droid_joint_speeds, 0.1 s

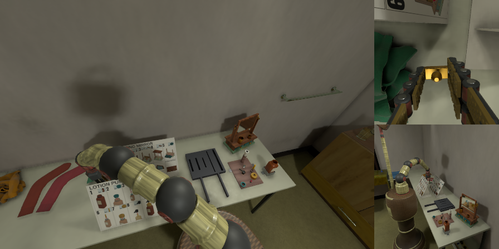R joints -28 54 23 52 0 51 -47, 703 358 85, -1 -1 -100, -97 25 0, 34. Torso joints 318. Base. Head -33 43. Camera 52 153 1015, 61 -40 -68, -55 -84 1

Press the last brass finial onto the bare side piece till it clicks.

[0.02, -0.39, -0.04, 0.20, 0.00, 0.22, 0.06, 1.00, 0.000, 0.000, 0.000, 0.00, 0.00, 0.00]
